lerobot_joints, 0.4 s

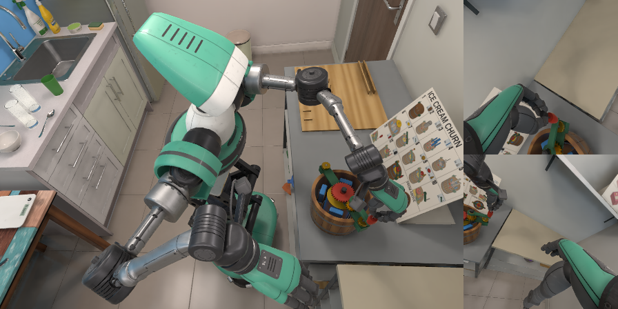R joints 73 101 -23 114 -78 94 -160, 348 -414 430, 0 0 -100, 100 -1 0, 96, tips 15 -12 123, 21 106 124, 4 106 125, -13 107 122, -28 104 102. L joints 105 -5 -86 61 67 -82 58, 565 -142 261, -6 5 -100, -99 15 7, 6, tips 15 -36 125, 24 -57 126, 6 -57 125, -10 -43 56, -22 -42 51. Torso joints 270. Base. Camera 368 -540 1004, -29 53 -80, 94 32 -13
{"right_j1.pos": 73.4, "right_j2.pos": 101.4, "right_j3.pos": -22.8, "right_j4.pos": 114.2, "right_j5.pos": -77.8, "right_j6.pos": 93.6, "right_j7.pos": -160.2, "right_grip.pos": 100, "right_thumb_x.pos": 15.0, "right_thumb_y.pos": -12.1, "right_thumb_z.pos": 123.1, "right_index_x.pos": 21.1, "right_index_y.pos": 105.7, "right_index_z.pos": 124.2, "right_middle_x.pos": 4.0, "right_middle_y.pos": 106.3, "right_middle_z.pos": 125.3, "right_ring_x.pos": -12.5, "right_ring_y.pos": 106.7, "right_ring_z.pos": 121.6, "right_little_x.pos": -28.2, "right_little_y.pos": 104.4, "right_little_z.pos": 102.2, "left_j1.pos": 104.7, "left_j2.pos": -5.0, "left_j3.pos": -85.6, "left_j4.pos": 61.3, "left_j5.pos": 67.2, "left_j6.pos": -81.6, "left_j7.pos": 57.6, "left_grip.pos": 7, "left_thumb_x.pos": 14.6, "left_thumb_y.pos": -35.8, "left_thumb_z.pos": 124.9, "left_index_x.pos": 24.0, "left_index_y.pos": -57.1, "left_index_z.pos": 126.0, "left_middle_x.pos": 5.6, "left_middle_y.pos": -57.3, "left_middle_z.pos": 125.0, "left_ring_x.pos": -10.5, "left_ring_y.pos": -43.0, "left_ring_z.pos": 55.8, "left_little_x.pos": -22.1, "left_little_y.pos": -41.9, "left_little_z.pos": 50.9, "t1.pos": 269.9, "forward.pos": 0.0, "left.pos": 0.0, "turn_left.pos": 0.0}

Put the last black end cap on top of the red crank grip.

{"right_j1.pos": 73.4, "right_j2.pos": 101.4, "right_j3.pos": -22.9, "right_j4.pos": 114.2, "right_j5.pos": -77.8, "right_j6.pos": 93.6, "right_j7.pos": -160.2, "right_grip.pos": 100, "right_thumb_x.pos": 14.9, "right_thumb_y.pos": -12.0, "right_thumb_z.pos": 123.1, "right_index_x.pos": 21.1, "right_index_y.pos": 105.6, "right_index_z.pos": 124.3, "right_middle_x.pos": 3.9, "right_middle_y.pos": 106.3, "right_middle_z.pos": 125.3, "right_ring_x.pos": -12.6, "right_ring_y.pos": 106.7, "right_ring_z.pos": 121.6, "right_little_x.pos": -28.2, "right_little_y.pos": 104.3, "right_little_z.pos": 102.2, "left_j1.pos": 104.1, "left_j2.pos": -4.5, "left_j3.pos": -86.5, "left_j4.pos": 63.4, "left_j5.pos": 65.7, "left_j6.pos": -81.2, "left_j7.pos": 59.4, "left_grip.pos": 0, "left_thumb_x.pos": 17.4, "left_thumb_y.pos": -51.3, "left_thumb_z.pos": 119.7, "left_index_x.pos": 21.9, "left_index_y.pos": -46.7, "left_index_z.pos": 122.0, "left_middle_x.pos": 5.6, "left_middle_y.pos": -52.1, "left_middle_z.pos": 122.6, "left_ring_x.pos": -10.7, "left_ring_y.pos": -43.2, "left_ring_z.pos": 55.7, "left_little_x.pos": -21.5, "left_little_y.pos": -41.3, "left_little_z.pos": 51.0, "t1.pos": 269.9, "forward.pos": 0.0, "left.pos": -0.1, "turn_left.pos": 0.0}
